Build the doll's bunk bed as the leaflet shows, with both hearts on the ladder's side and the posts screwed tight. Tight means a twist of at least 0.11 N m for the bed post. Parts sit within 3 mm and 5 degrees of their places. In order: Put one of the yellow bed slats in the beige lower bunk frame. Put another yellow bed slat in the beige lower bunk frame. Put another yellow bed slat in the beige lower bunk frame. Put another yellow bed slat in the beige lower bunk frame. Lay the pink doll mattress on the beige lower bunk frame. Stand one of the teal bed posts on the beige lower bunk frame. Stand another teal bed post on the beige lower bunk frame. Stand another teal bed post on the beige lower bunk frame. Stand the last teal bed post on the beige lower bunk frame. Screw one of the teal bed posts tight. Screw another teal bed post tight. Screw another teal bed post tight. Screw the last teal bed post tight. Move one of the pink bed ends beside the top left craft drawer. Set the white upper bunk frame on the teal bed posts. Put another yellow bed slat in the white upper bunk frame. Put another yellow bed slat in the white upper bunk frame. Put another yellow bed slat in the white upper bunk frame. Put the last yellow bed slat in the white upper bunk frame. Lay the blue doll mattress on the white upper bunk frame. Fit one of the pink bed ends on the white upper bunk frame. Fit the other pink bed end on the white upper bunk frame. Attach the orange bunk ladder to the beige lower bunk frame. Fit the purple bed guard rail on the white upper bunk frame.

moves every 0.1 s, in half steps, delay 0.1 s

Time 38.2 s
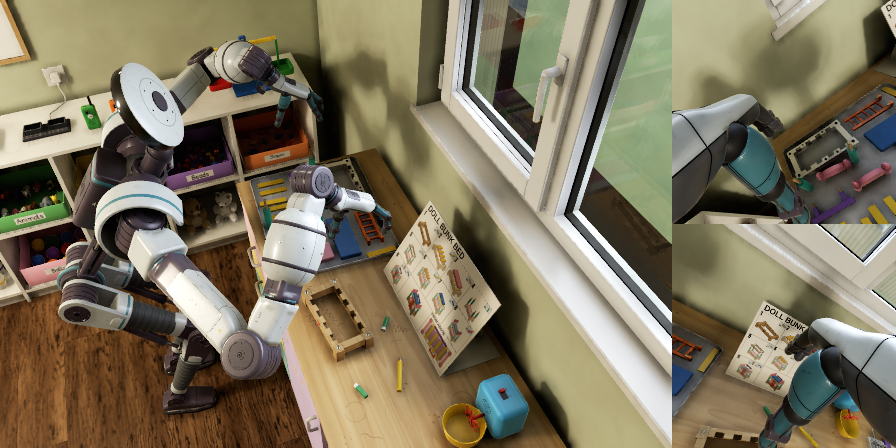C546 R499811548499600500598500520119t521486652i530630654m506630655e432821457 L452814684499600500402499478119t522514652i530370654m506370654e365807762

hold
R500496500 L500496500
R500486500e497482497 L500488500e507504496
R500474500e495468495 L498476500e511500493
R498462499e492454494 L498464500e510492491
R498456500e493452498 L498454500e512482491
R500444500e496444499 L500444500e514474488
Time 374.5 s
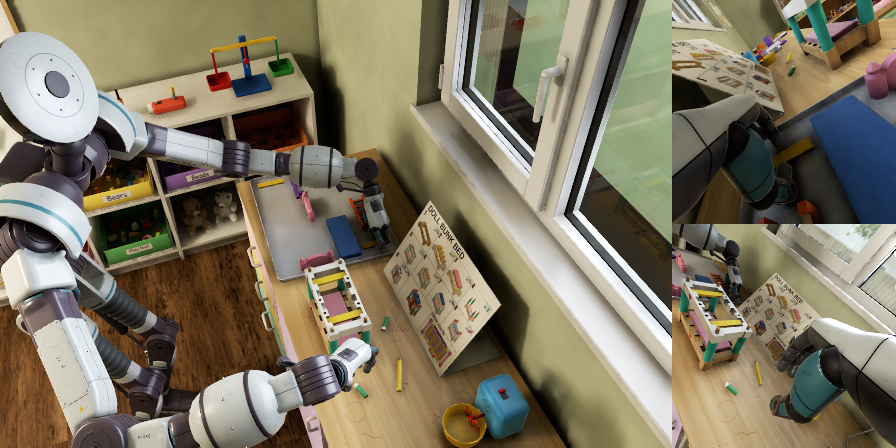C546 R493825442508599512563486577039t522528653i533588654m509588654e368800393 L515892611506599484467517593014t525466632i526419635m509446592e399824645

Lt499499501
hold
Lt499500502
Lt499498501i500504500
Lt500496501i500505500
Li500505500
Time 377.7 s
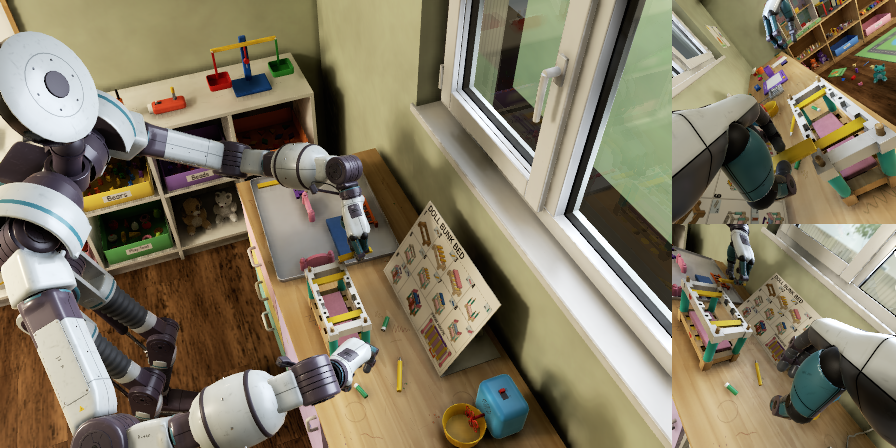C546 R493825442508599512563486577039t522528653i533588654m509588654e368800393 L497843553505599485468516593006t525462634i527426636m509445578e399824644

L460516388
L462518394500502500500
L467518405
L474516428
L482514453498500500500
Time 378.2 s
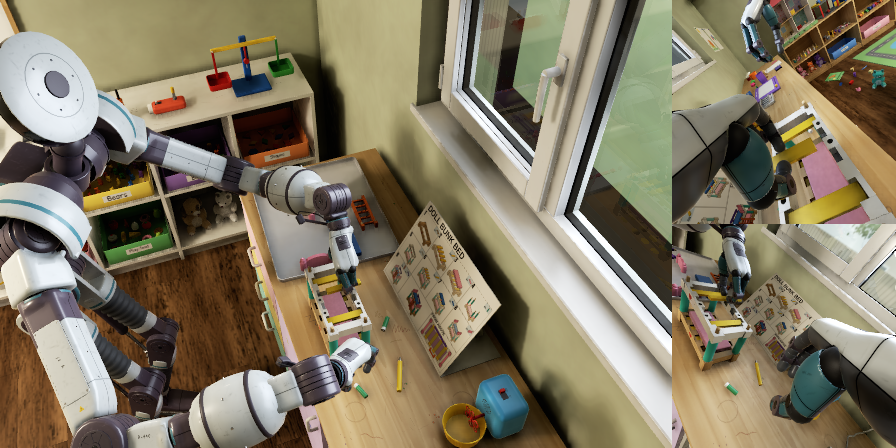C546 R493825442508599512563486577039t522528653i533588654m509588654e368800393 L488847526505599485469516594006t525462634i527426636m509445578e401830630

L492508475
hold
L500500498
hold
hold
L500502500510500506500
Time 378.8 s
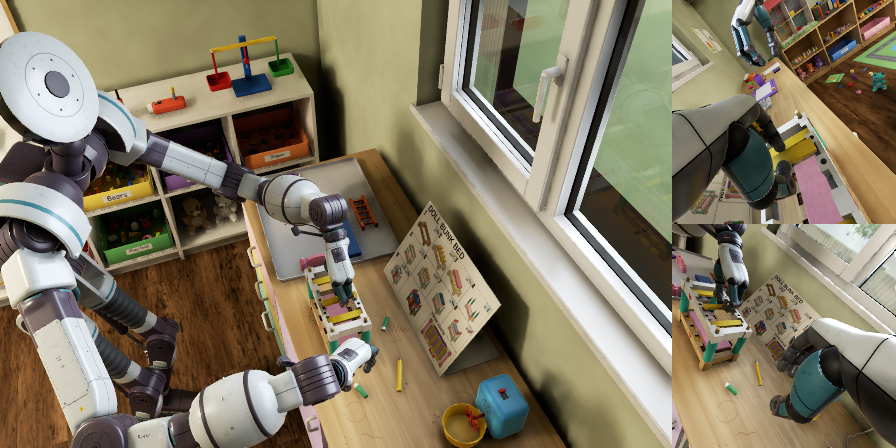C546 R493825442508599512563486577039t522528653i533588654m509588654e368800393 L485849519505599484469516594006t525462634i527426636m509445578e401832627

L501504498517498512500
L501506496520498514500
L501512496515498511500
L500516500508500506500
L500516502499500502500
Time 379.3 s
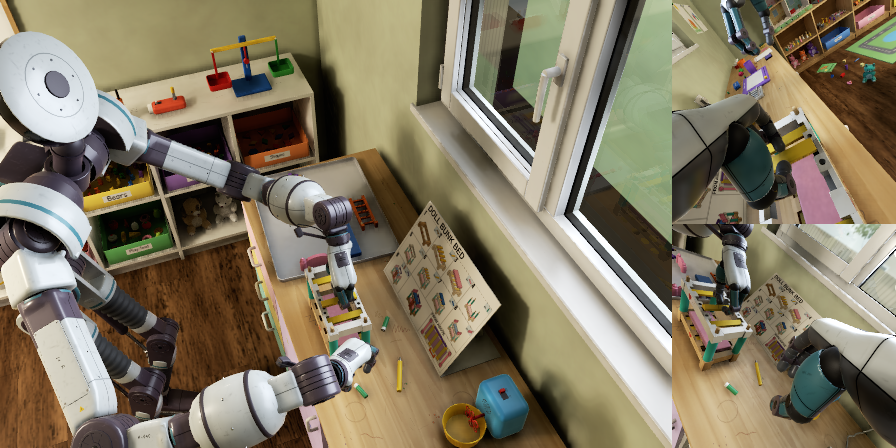C546 R493825442508599512563486577039t522528653i533588654m509588654e368800393 L485851519497600495467504594006t525462634i527426636m509445578e406828623

L499516504493500498500
L499518504493500498500
L500514502493500498500t500492496
L500512500
L498508500498500499500
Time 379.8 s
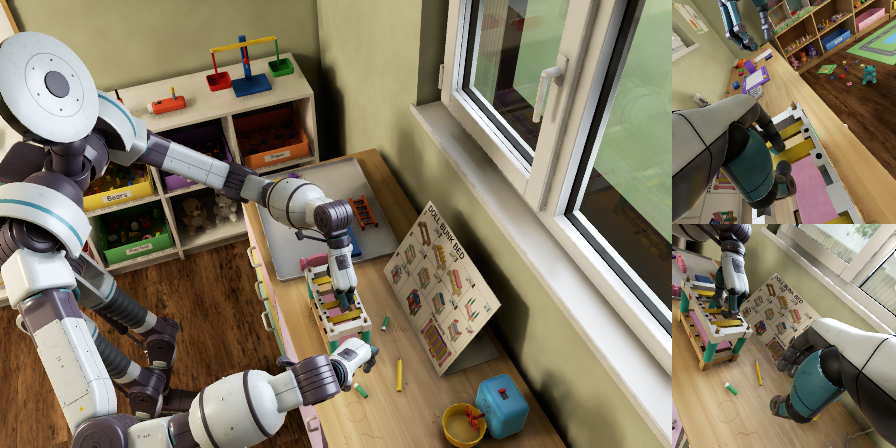C546 R493825442508599512563486577039t522528653i533588654m509588654e368800393 L485854520497600492467507594006t524462634i527426636m509445578e403830624

hold
L500500500
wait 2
Lt500496498i500503498
Lt500499500i500500501
Lt500501500i500499500
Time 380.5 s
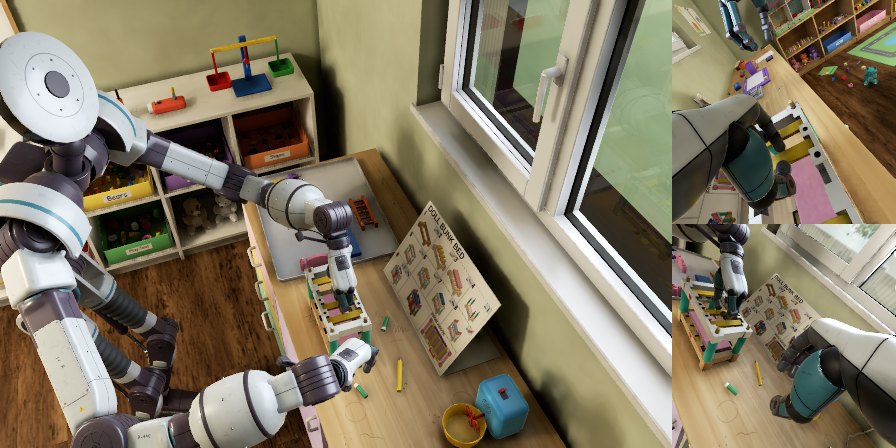C546 R493825442508599512563486577039t522528653i533588654m509588654e368800393 L485855520498600491467508594006t524462634i526426636m509445578e403831624

Li500499500
Lt500502500i500498499
Lt500504500i499494499m500501505
Lm500500507
Lt500501500m500500507
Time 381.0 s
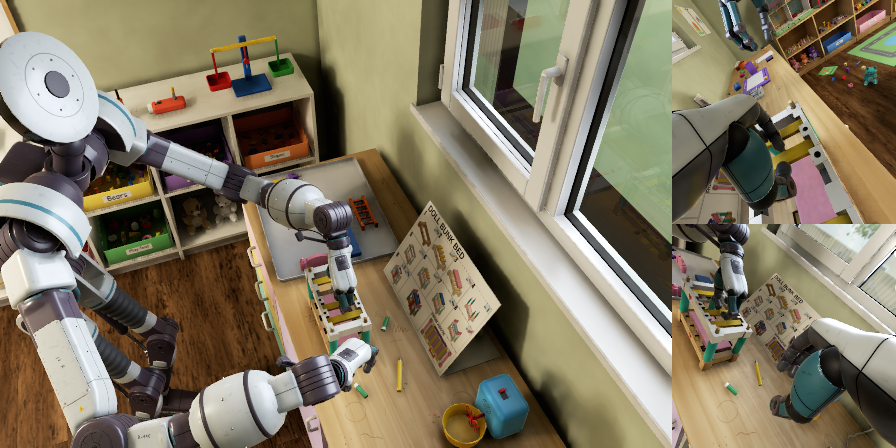C546 R493825442508599512563486577039t522528653i533588654m509588654e368800393 L485855520498600491467508594011t524465634i526421636m509445581e403831624

Lm500500508
Lm500500507
L499494502500498500500m500501506
L496480509500496500500m500500503
L492468525500488500500
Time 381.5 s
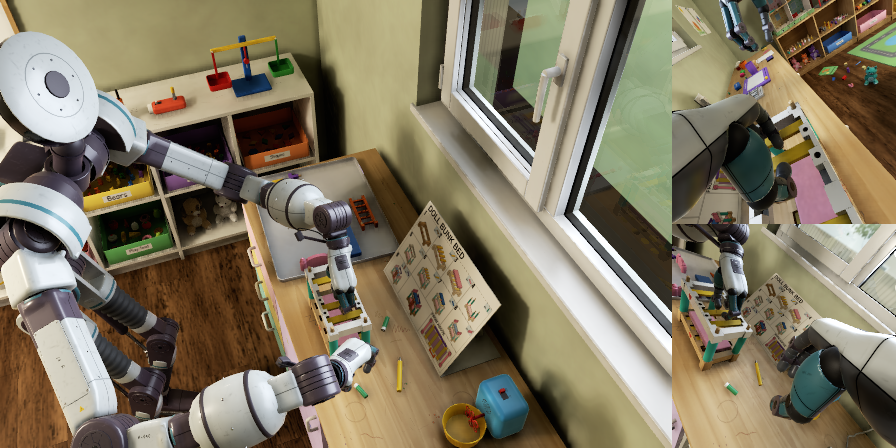C546 R493825442508599512563486577039t522528653i533588654m509588654e368801393 L485854520498600491467508594012t524465634i526419636m509446592e403831624

L482466545502478501500
L472474571504466501500
L461484594505456503500
L456490607505450503500
L455494612505446503500
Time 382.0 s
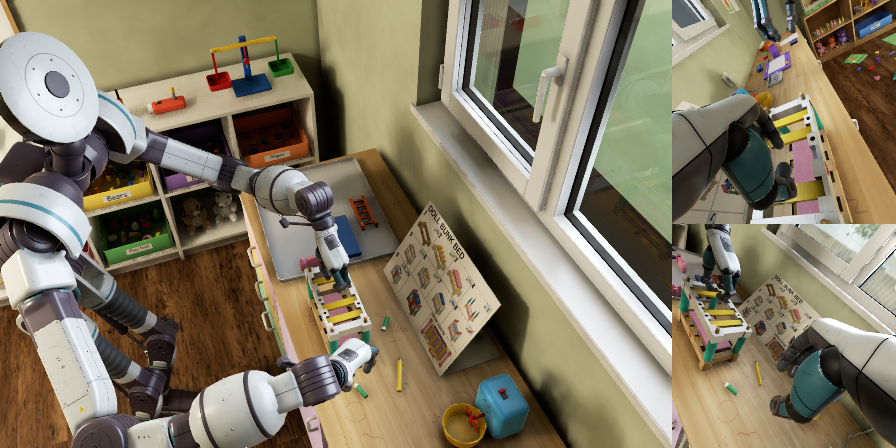C546 R493825442508599512563485577039t522528653i533588654m509588654e368801393 L479848536499600493443505582012t524465634i526419636m509446593e395832636

L455498612507446504500
L455508612507446504500
L457514609507446504500
L455520610505446505500
L455524610506446507500
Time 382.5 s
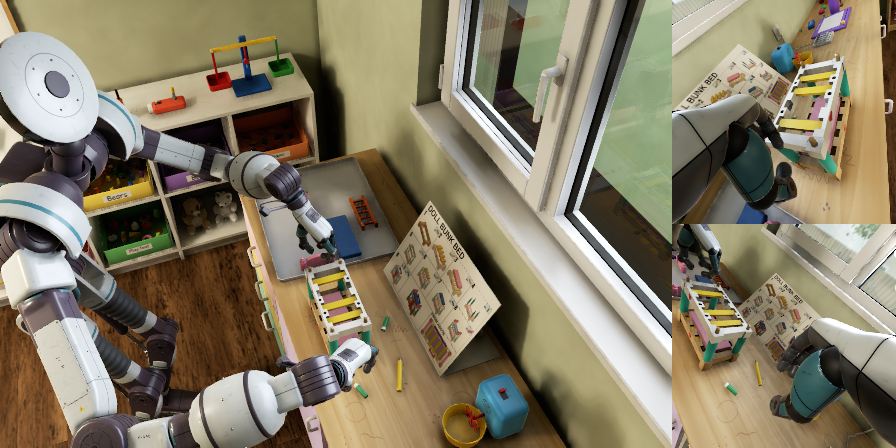C546 R493825442508599512563485577039t522528653i533588654m509588654e368801393 L467849563499600497412500548012t524465634i526419636m509446593e376835655

L455528610506446507500
L455528610504446507500
L455528610504446507500
L455530612504446507500
L455530610504446507500
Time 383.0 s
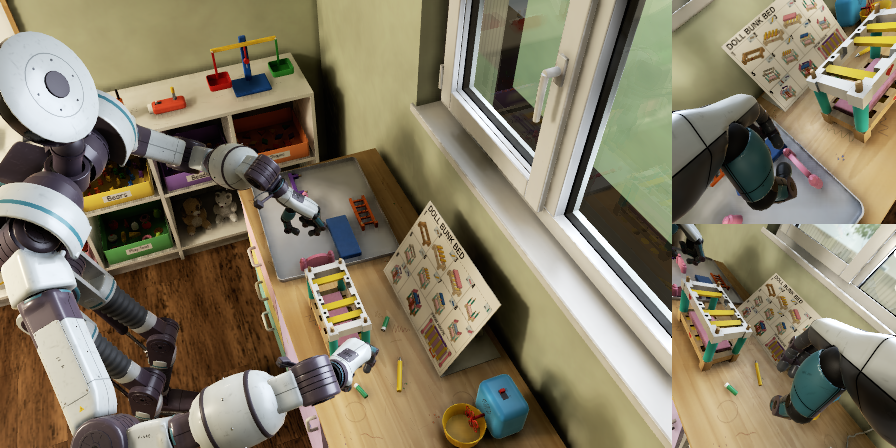C546 R493825442508599512563485577039t522528653i533588654m509588654e368801393 L455854590495600497400495503012t524465634i526419636m509446593e355835667

L455532612504446507500e426490532
L455530610502446508500e427490530
L453530612502446508500e428490524
L453532610500446508500e428496517
L453532610500446508500
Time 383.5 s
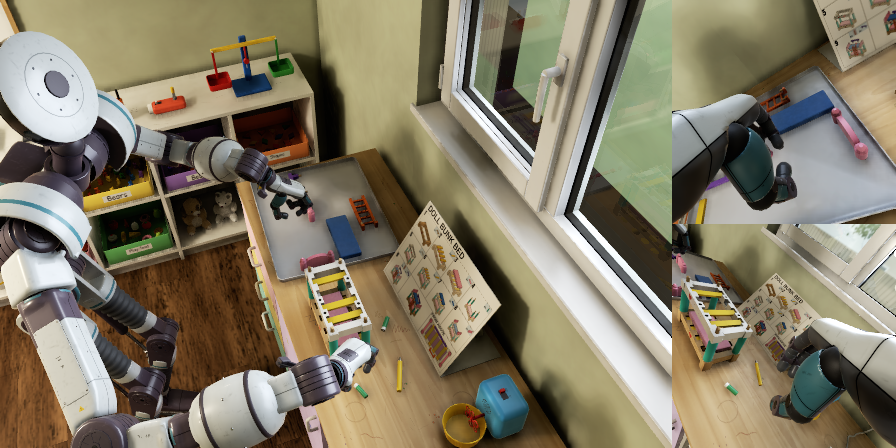C546 R493825442508599512563485577039t522528653i533588654m509588654e368800393 L444861618492600494410490458012t524465634i526419636m509446593e335833675

L453534610499446506500
L453532612499446506500
L451534611498446507500
L451536611498446507500e438504492
L451538611498446507500e444504489
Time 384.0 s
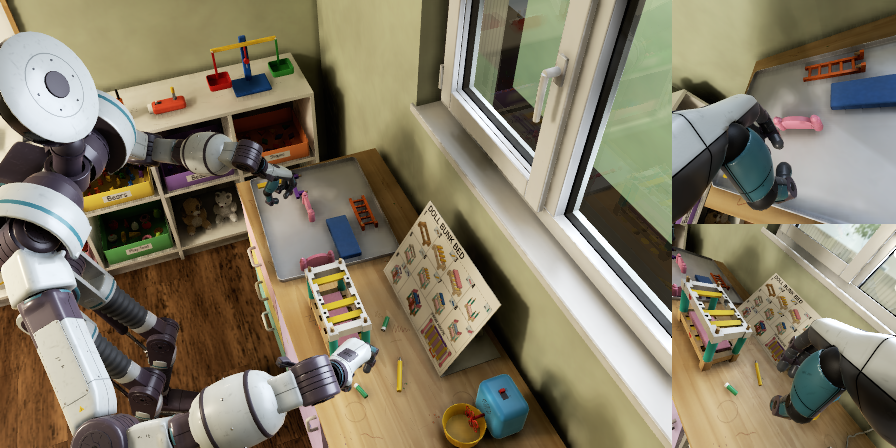C546 R493825442508599512563485577039t522528653i533588654m509588654e368801393 L432868644492599487438485423012t524465634i526419636m509446593e317833676

L453538612498448507500
L453536612495448505500
L454536608497450505500
L456534599497452505500e468512479
L464530579497460505500e480510484
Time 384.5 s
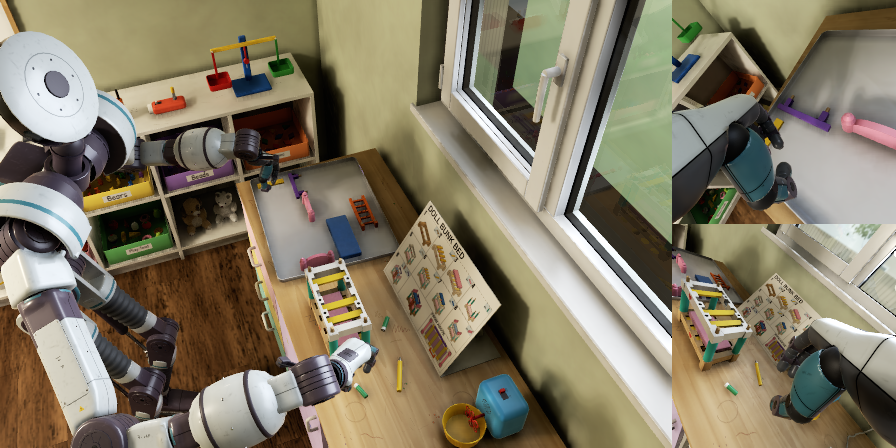C546 R493825442508599512563485577039t522528653i533588654m509588654e368800393 L421876671497598480478480405012t524465634i526419636m509446593e304836671

L475522558499472502500
L483516533499484502500
hold
hold
hold
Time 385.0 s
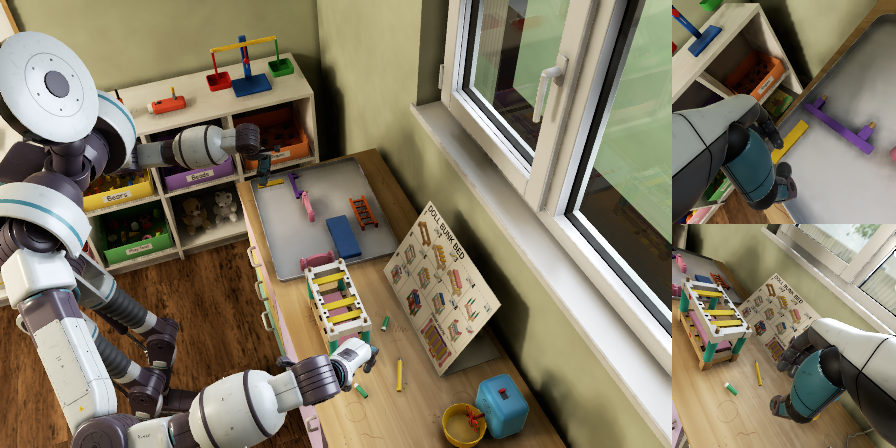C546 R493825442508599512563486577039t522528653i533588654m509588654e368800393 L416880681499597477495477403012t524465634i526419636m509446593e300837669

hold
L500502500t500503500i500497500
Lt500507500i499493500
L500502500t500510501i499490499
L500502500t500511504i498489503
Lt498509506i498491506
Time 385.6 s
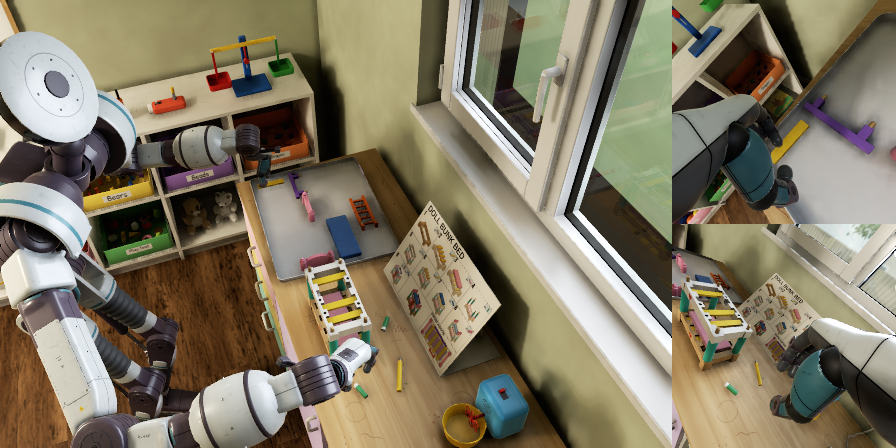C546 R493825442508599512563486577039t522528653i533588654m509588654e368800393 L416880681499597478495478403021t524471634i525413635m509446593e300837669

L500502500
Lt499503503
hold
hold
L500504500
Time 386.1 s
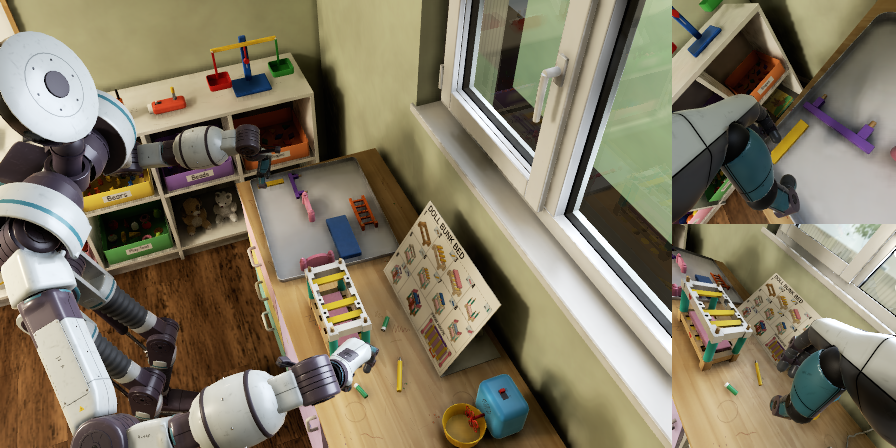C546 R493825442508599512563486577039t522528653i533588654m509588654e368800393 L416880681499597478495478403035t522480640i523404641m509446593e300837669

L504514501502500500500
L506526501503500497500
L507532502503502497500
L506532501
L504522501
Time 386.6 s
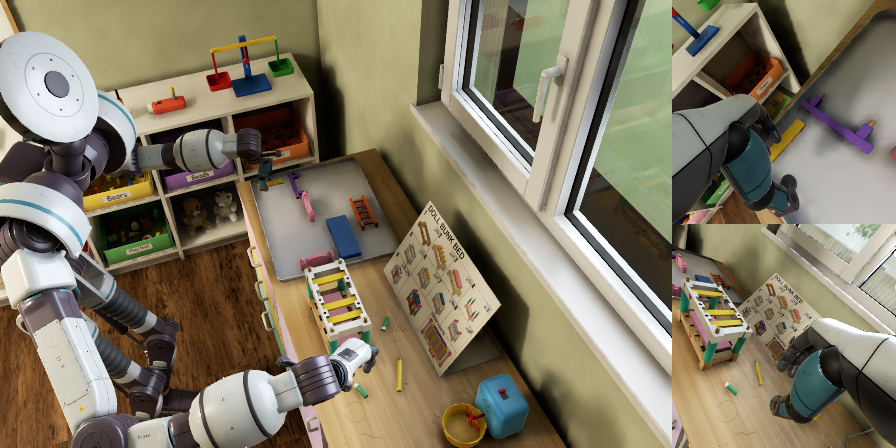C546 R493825442508599512563486577039t522528653i533588654m509588654e368800393 L417884682500598479494479402035t523480640i523404641m509446593e300838667

L501512498
L502508491
L504508481
L507508471
L508506467i499498502e509506496
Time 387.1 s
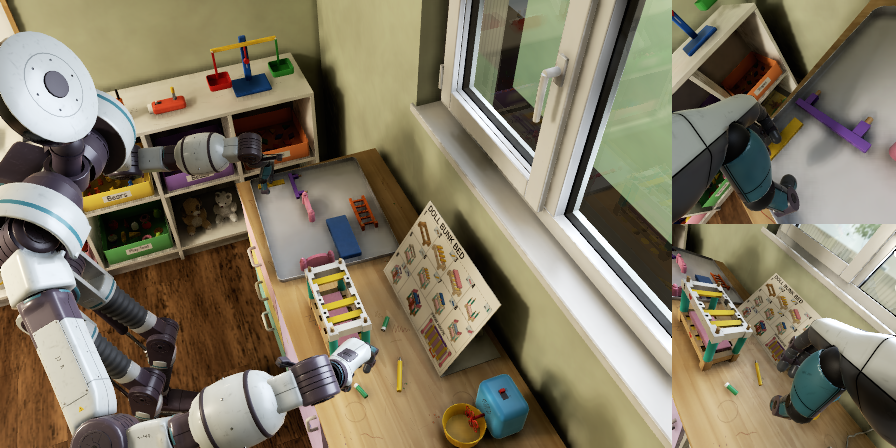C546 R492825442508599512563486577039t522528653i533588654m509588654e368800393 L418887681500598480494480402035t523480640i523405640m509446593e301839666

L509502469
L506496476500498500500
L503492489506492501500
L502486501515486501500
L502486516527476502500i500501500
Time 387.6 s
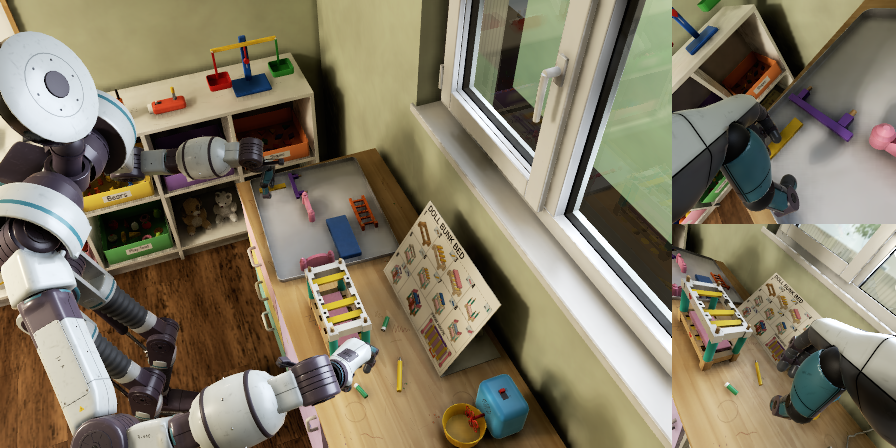C546 R493825442508599512563486577039t522528653i533588654m509588654e368800393 L420886675501598482496482402036t523480640i523402642m509446593e303841665

L502492524536470504500i500501499
L501502529538468505500
L503506528536470506500
L501508522530476505500
L501506514520484505500e531504501
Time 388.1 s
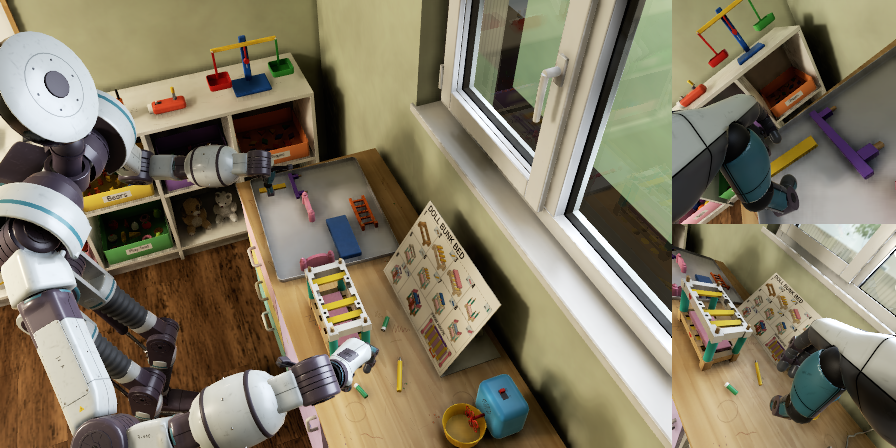C546 R493825442508599512563486577039t522528653i533588654m509588654e368800393 L420885682500600510519510402035t523480640i523403642m509446593e312843664

L499502506511492503500e517500504
L500500502504496501500
hold
hold
hold
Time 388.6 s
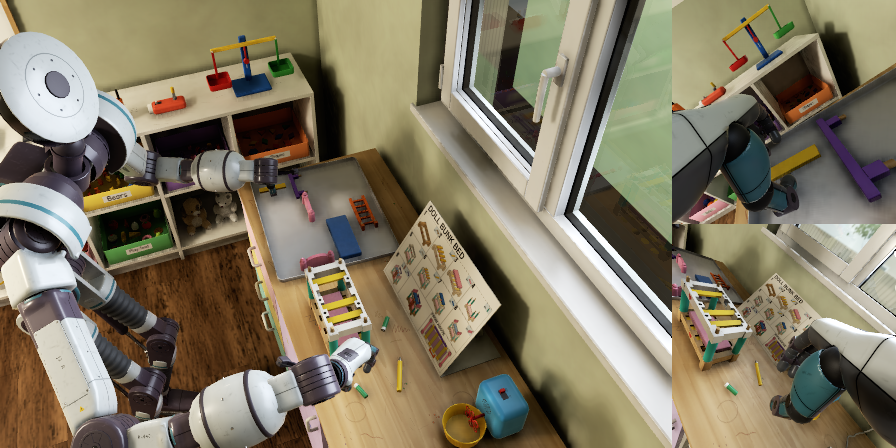C546 R493825442508599512563486577039t522528653i533588654m509588654e368801393 L420885684497598519527519406035t523480640i523403642m509446593e316844663

L500502500t501497494i501504494
Lt502493493i502507493
L500502500t501490494i502509495
Lt500490498i501510499
L500502500i501505500
Lt500496500i500505500
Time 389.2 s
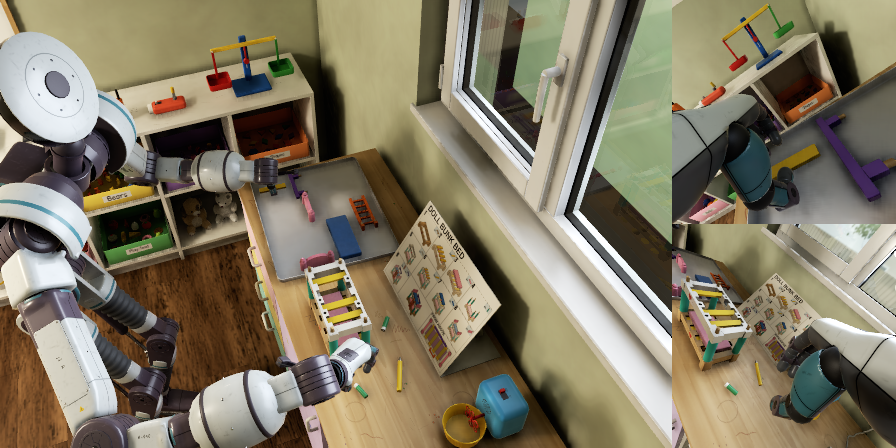C546 R493825442508599512563486577039t522528653i533588654m509588654e368801393 L420886684496598519527519406021t524471633i525413635m509446593e316844663

Lt501505500i501503500
L500502502t501504499i501505499m500500498
L500512502t500501500i500501500m499500500
L499522504498502500500t500496500i500499500m500500501
L499528504
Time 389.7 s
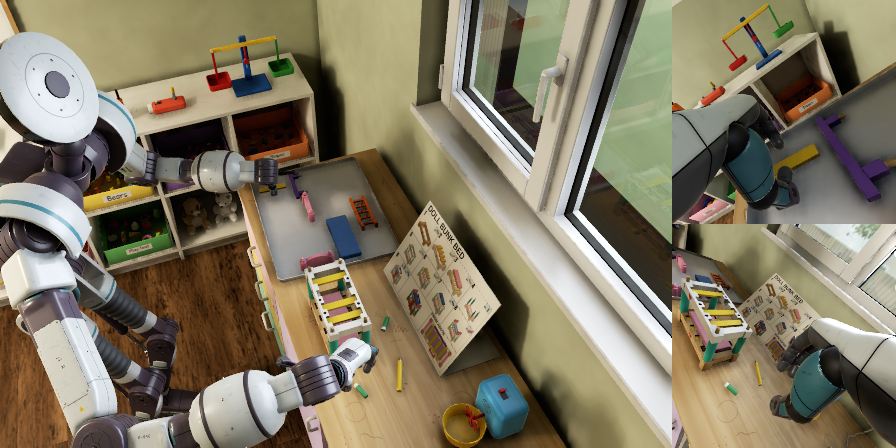C546 R493825442508599512563486577039t522528653i533588654m509588654e368801393 L420886684496598519527519406018t524471633i526420635m509445592e316844663

L499526504498500500500t500499500i500501500
L500520502498500500500t500498499i500503499m500500497
L500512502t500498500i500499500m499500500
Li500498500
Lm500500502
